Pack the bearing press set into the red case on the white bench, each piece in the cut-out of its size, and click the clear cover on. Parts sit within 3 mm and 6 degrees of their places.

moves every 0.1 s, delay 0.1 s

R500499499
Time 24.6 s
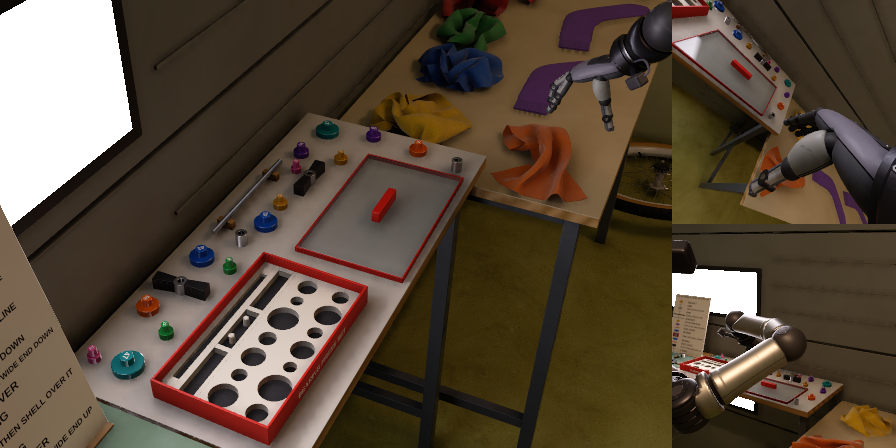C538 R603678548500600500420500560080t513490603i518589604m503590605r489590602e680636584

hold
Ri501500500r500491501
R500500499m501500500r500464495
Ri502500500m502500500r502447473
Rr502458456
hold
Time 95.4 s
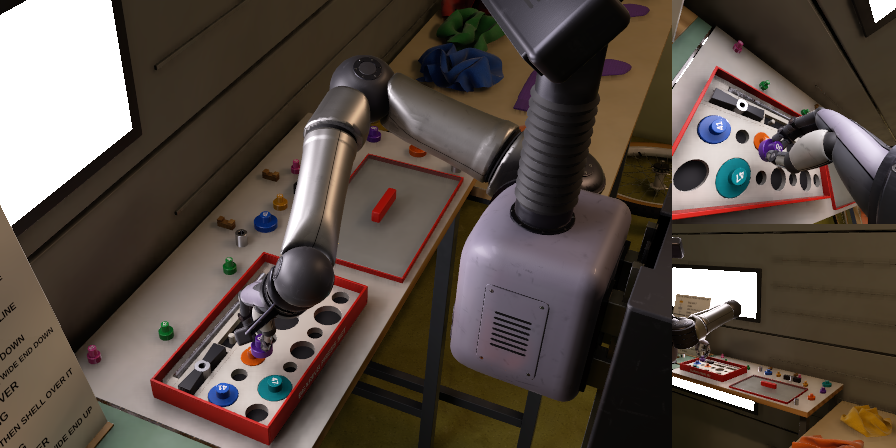C538 R479710452500600501445500583010t513527605i520550605m505550606r491536548e513641500

R499517458
R499518475
R500513489
hold
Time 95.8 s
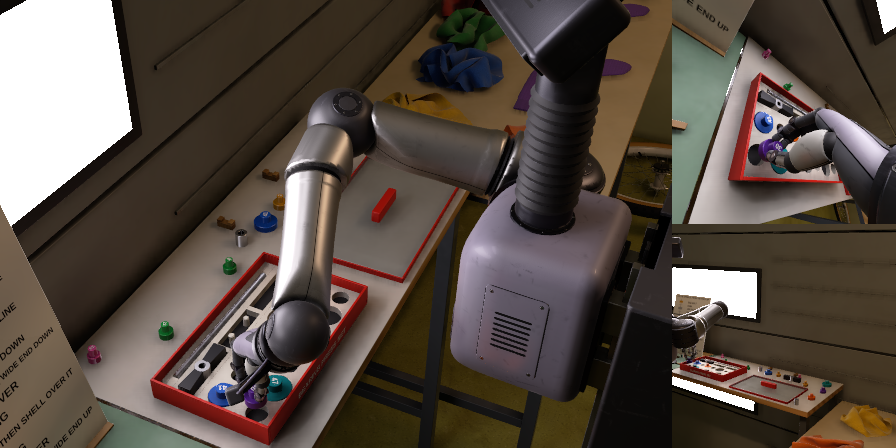C538 R478715436501600501445500583011t513527605i520550605m506550605r491536548e507645485

hold
hold
R501500499
R501502499
R501504499
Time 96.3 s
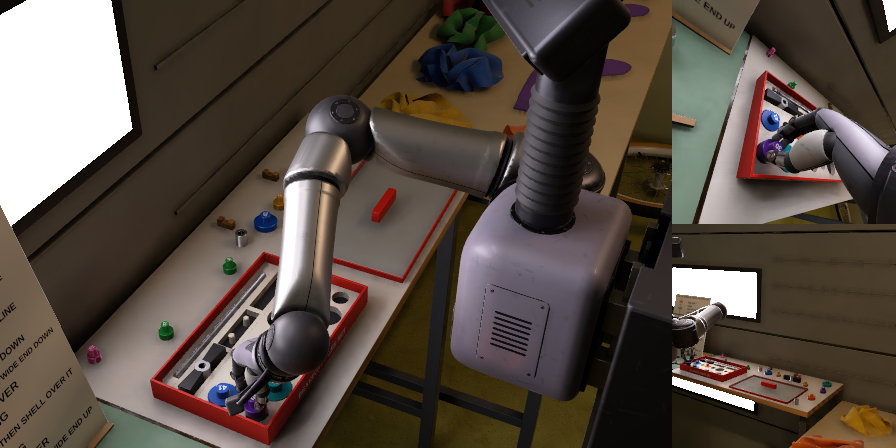C538 R478717435500600500445500583011t513527605i520550605m506550605r491536548e506646484

R501505500
R501506500
R501507500
R501507500
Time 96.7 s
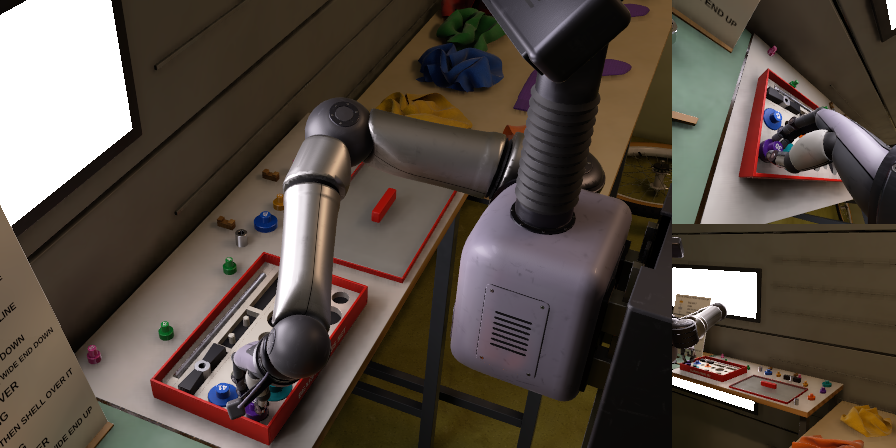C538 R478719435500600500444500583011t513527605i520550605m506550605r491536548e506647483

R500508499
R500500499
hold
hold
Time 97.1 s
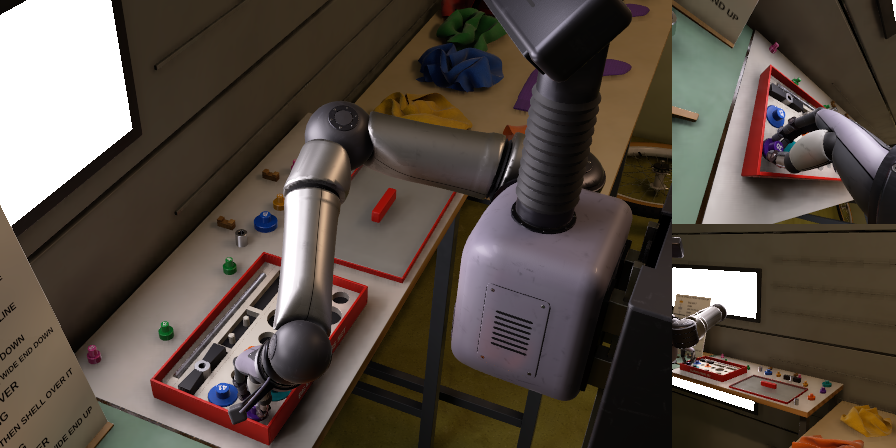C538 R479721435500600500445500583011t512527605i520551605m506550605r491536548e506648483

hold
hold
hold
R500499499
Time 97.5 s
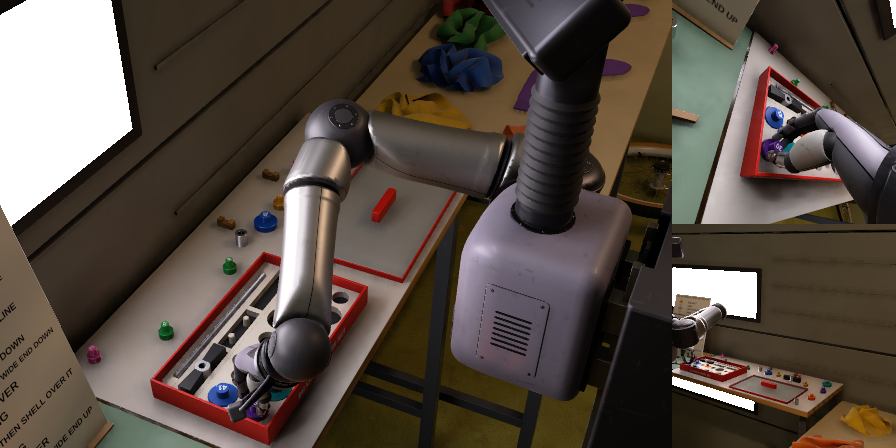C538 R479720435500600500444500583011t512527605i520551605m506550605r491536548e506647483

R500495499
R500492499
hold
hold
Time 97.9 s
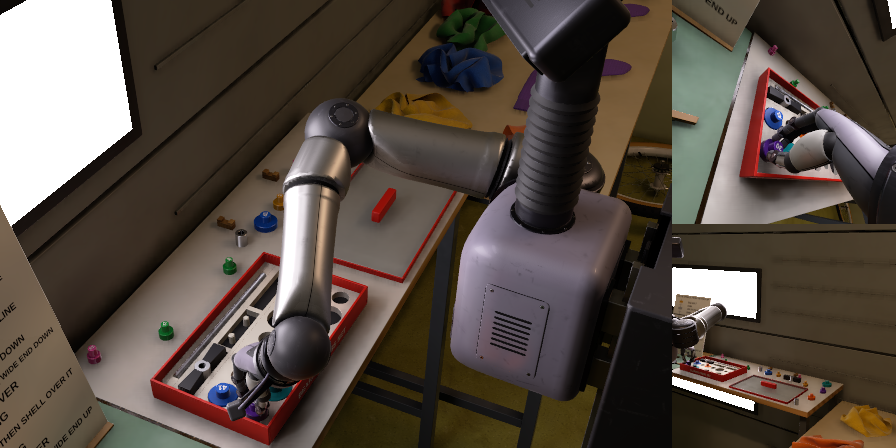C538 R478718435500600500444500583011t513527605i520551605m506550605r491536548e506647483

hold
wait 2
R501500500500500501500
R501500501
hold
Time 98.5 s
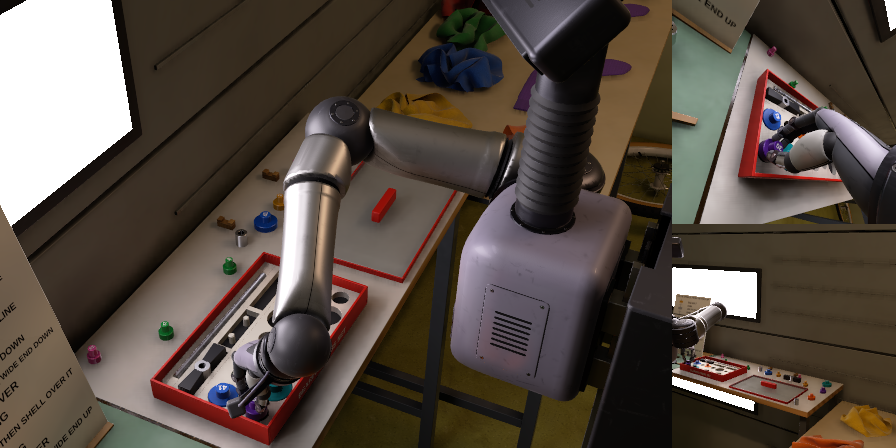C538 R479718435500600500444500583011t513527605i520551605m506550605r491536548e506646483

R500501501
R500504500
R500506500
R501507500
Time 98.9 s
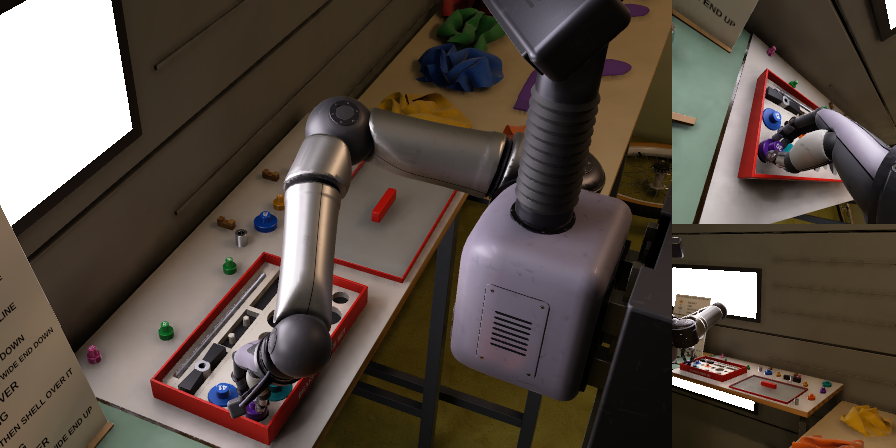C538 R478719435499600500444500583011t513527605i520551605m506550605r491536548e506646483

R501507500
R500507499
R500506499
hold
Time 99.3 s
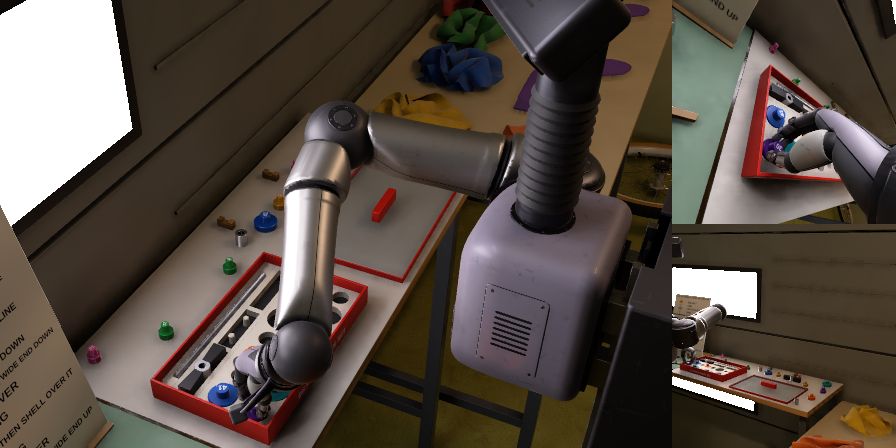C538 R479721435500600500444500583011t513527605i520550605m506550605r491536548e506648483

Rt501507498
hold
R500500500
hold
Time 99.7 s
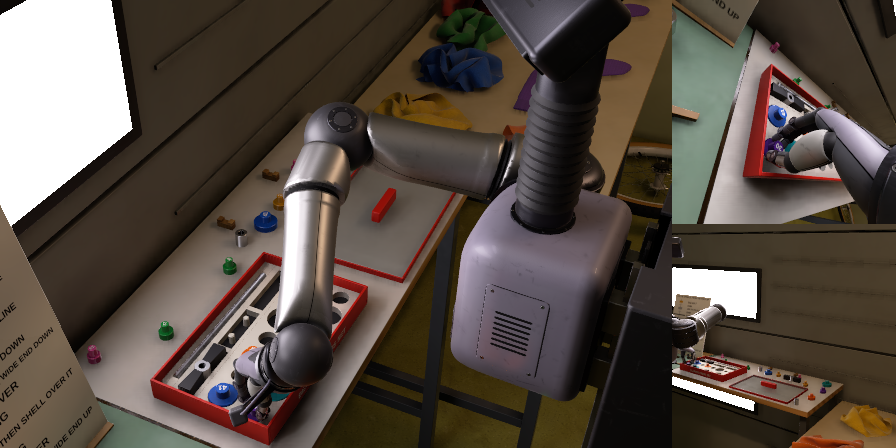C538 R479722435499600500444500583011t513527605i520550605m506550605r491536548e506648483

Rt500506499m499496499
Rt500502500i500499500m500499500
Rt500499500i500501500m500501500
Rt500498500i500502500m501502500
Rt500497500i500504500m500503500
Rt500496500i500505500m500504500
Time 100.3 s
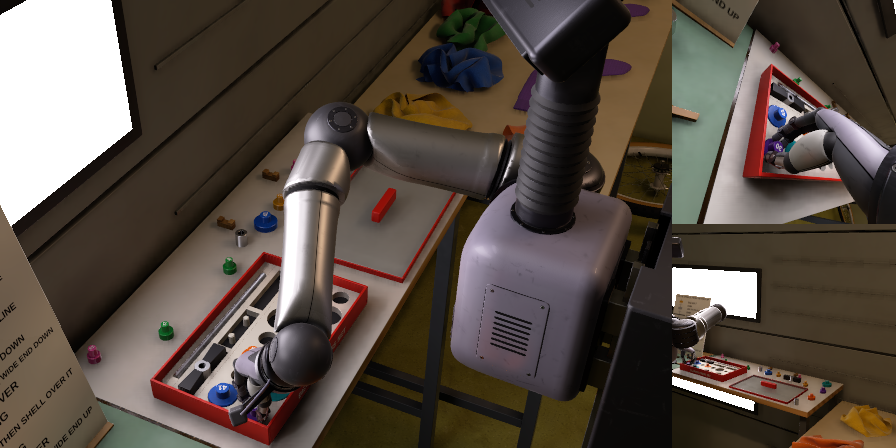C538 R479722435500600500444500583014t513525605i520552605m506552605r491536548e506648483

Rm500505500r500499503
Rm500504500r500498505
Rt499499499i500501500r500498505
Ri500501500r500499504
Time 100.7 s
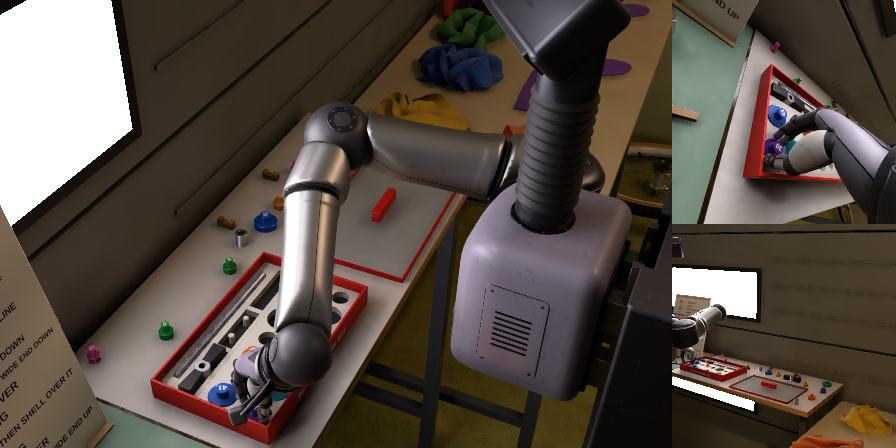C538 R479722435500600500444500583022t513521605i520556605m506557605r491534552e506648483

R500498500
R499489501501498500500
R496479505501495500500
R485476516500489500500
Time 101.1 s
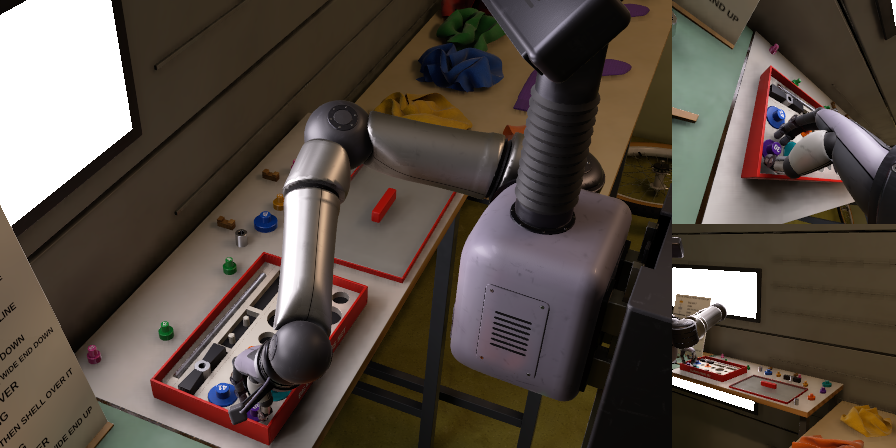C538 R478720435500600501443499582023t512521604i520557605m506557605r491534555e506647483

R474480528500483500500
R465487538500479500500t500501500
R462493543500478500500
R461497543500477500500
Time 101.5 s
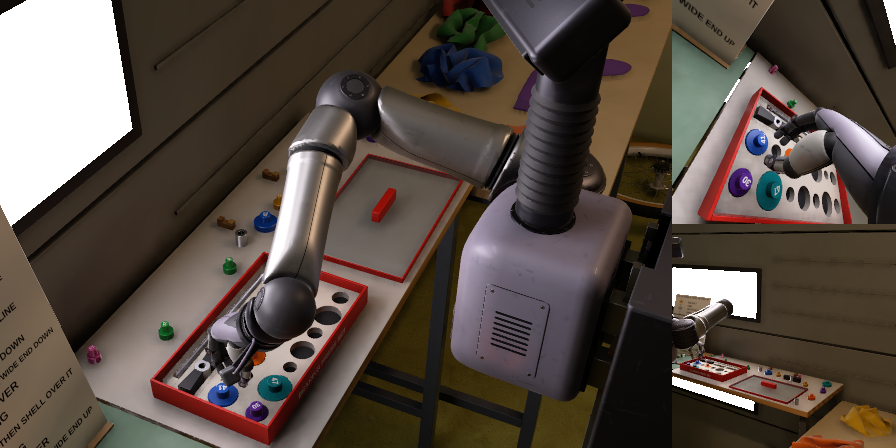C538 R469714445500600501429499570023t513521604i520557605m506557605r491534555e510642492

R460499543500477500500
R460499543500477500500e518505536
R460500543500477501500
R461503543500477501500
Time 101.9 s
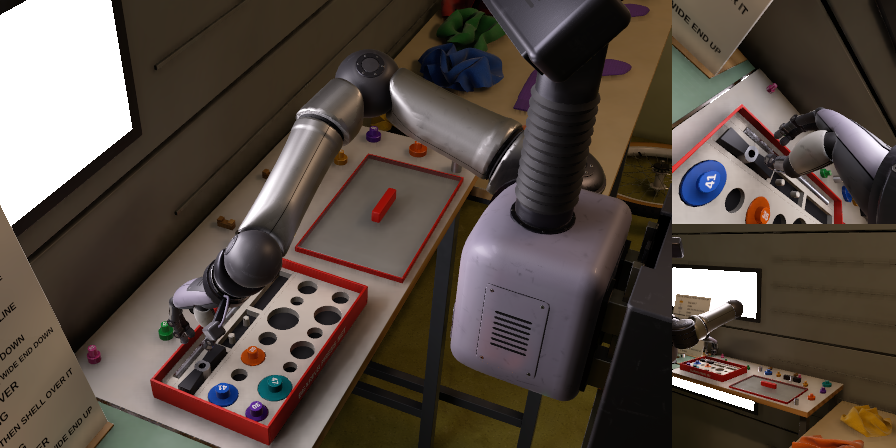C538 R456713460500600500412500548023t513522604i520557605m506557605r491534555e516641505

R463505540500478501500
R471509531500481500500
R480512522500486500500
R490510511500492500500
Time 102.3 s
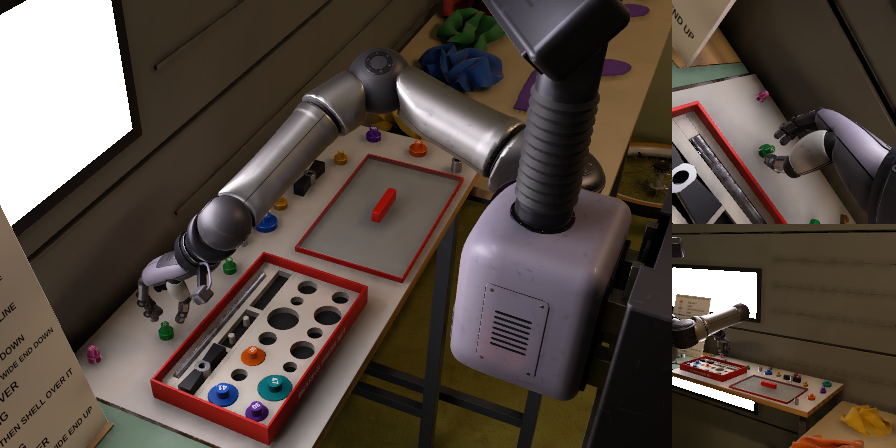C538 R444716473500600500403500525023t513522604i520557605m506557605r491534555e520644513

R496506504500496501500
hold
hold
hold
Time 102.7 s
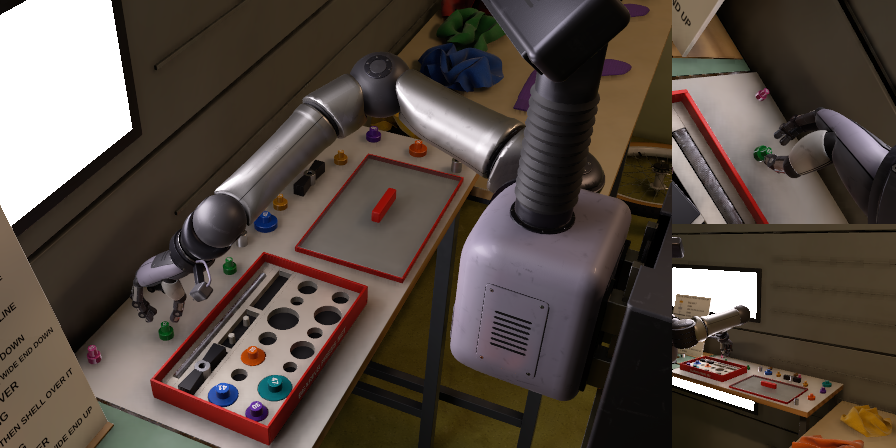C538 R442718475499600500402500520023t513522604i520557605m506557605r491534555e520646514

R501506500
R501512500
R501515500
R500513499
R500508498
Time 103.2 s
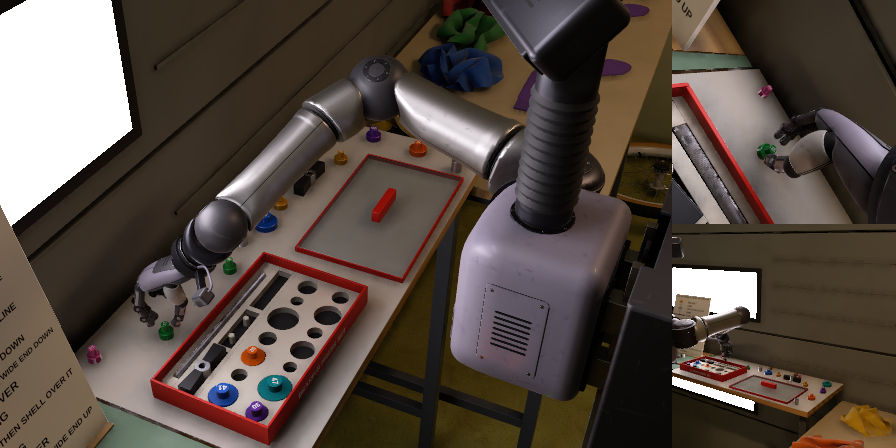C538 R442721475499600500402499520023t513522604i520557605m506557605r491534555e520648514

hold
hold
hold
Rt500504500i500496500m500496500
Ri500495500m500495500
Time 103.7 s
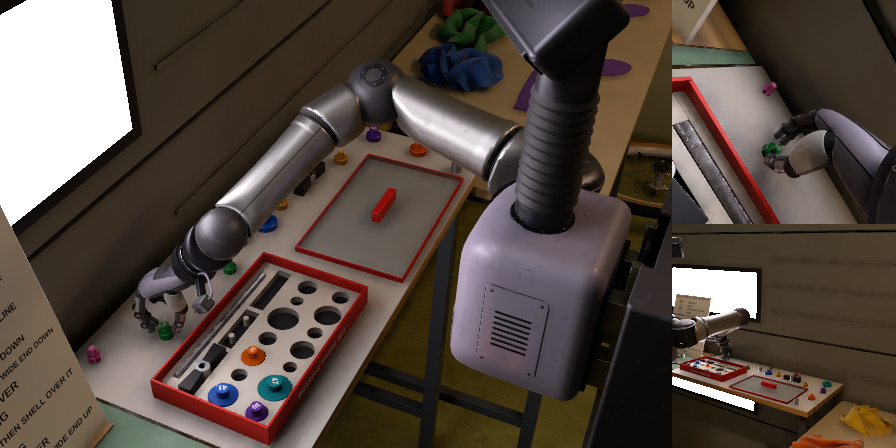C538 R442723475499600500402499520023t513522604i520557605m506557605r491534555e519649514

Rt500504500i500495500m500495500
Rt500504500i500495500m500495500
Ri500495500m500495500
Rt500504500i500495500m500495500
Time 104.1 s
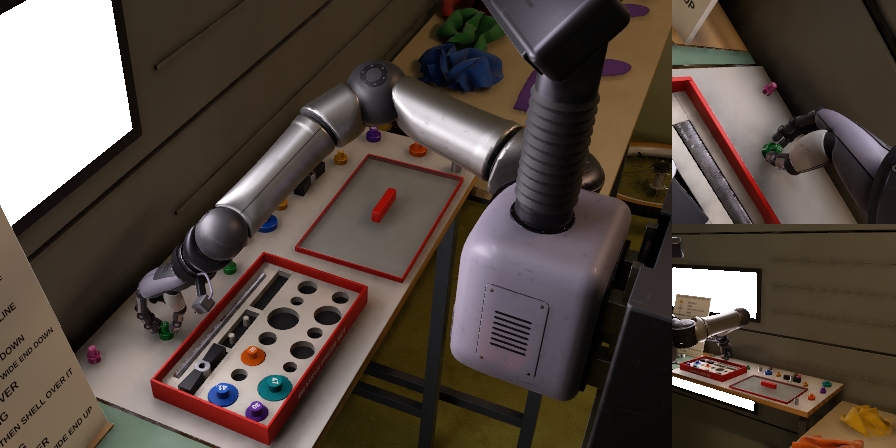C538 R442723475499600500402499520012t513526604i520551605m506551605r491534555e519649514

Rt500504500i500495500m500494500
Rt500499500i500494500m500500499
Rt500502500i500497500m499498499
Rt500507498i499498499m499496498r500500499
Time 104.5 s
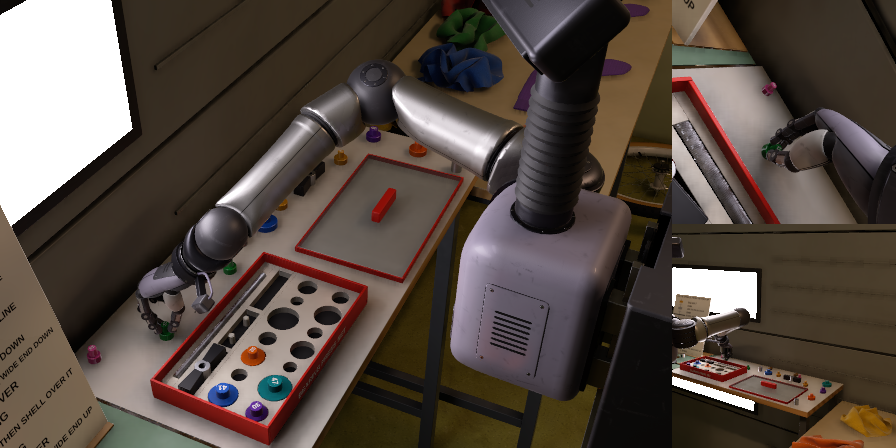C538 R442723475499600500402499520006t513528605i520545606m506548606r491534555e519649514

R501498500t500508498r500500497
R501490500m500495499
R502480498
R510469491500499500500i500498499m500495498r500501498e507484504
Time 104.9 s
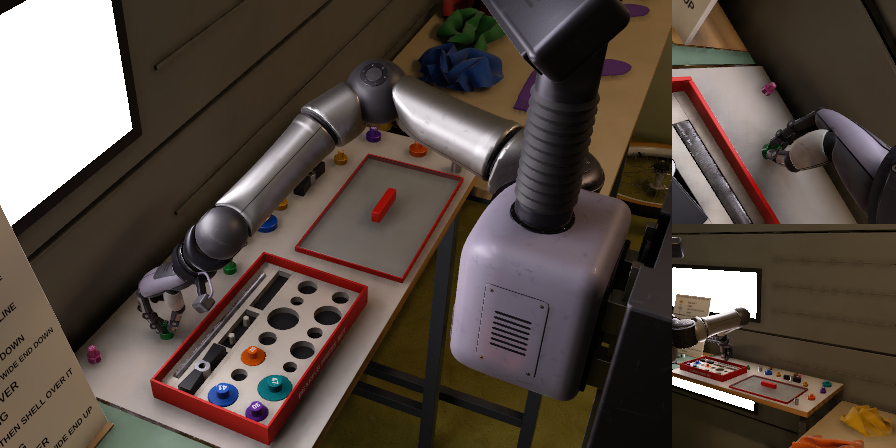C538 R442723475500600500402500520004t513529605i520544605m505548606r491534553e520649514

R520464483500498500500e510480506
R532469474500497500500e511480506
R542480467500497499500e508483503
R547492462500496499500m500495498r500500499
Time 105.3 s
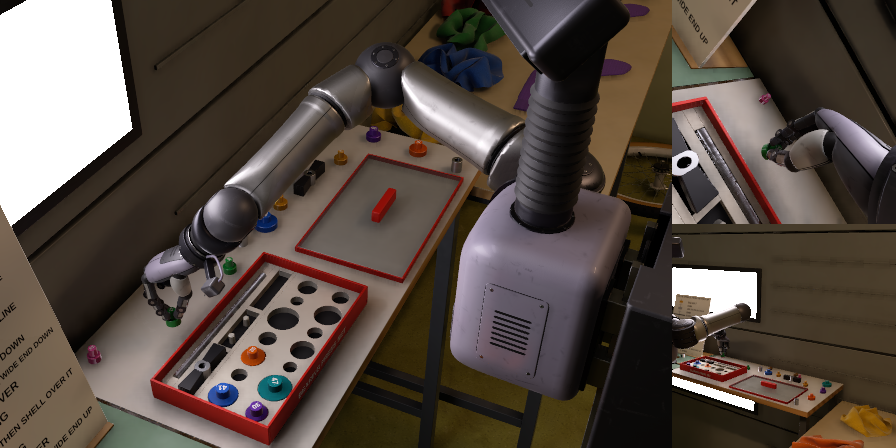C538 R447712470499600500402499518004t513529605i520544605m506548606r491535551e523642516

R548498461t499507498m499494498
R545505463500497500500t499508498m499494497r500501498
R540511467500497500500t499506498i499500500
R530517476m500495497
